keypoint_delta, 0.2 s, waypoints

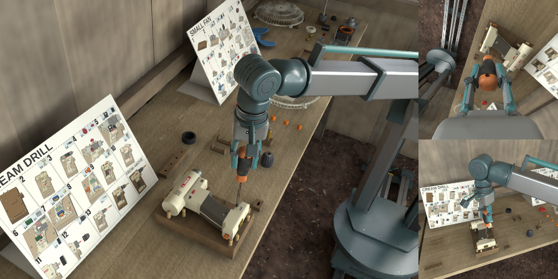R 112 646 642, 0 100 0, -100 0 0, 31. Base. Camera 920, 3 67 74, 100 -5 0

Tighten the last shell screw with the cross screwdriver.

R507500504485500525517500477 B500500500
